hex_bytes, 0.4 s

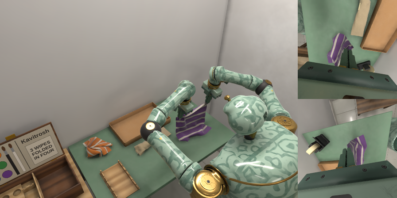R 314 909 1074, -10 99 12, 57 16 -80, 2. L 140 910 953, -9 99 13, -57 -16 80, 2. Base. Camera 1087, -2 64 77, 100 4 0

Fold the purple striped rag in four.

80767298478380D7FDFFF7FC99198287E7EF7FEFFF800800800
